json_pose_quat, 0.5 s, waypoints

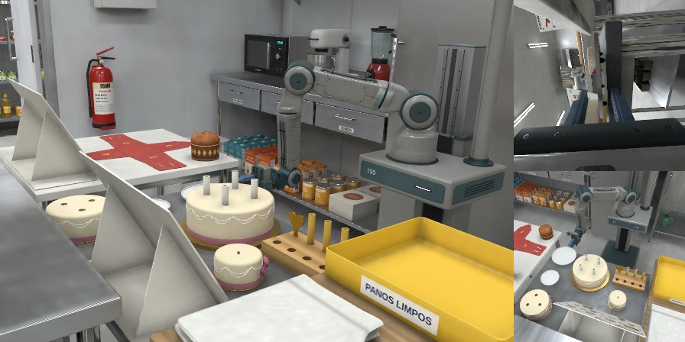R 524 -319 14, 100 1 -1, -1 -2 -100, 35. Base. Camera 1422 993 557, -57 -77 -29, -81 59 2
{"arm": {"position": [0.524, -0.319, 0.014], "rotation": [0.495, -0.509, 0.497, -0.499], "gripper": 0.035}, "base": [0.000, 0.000, 0.000]}

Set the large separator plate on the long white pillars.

{"arm": {"position": [0.537, -0.318, 0.014]}}
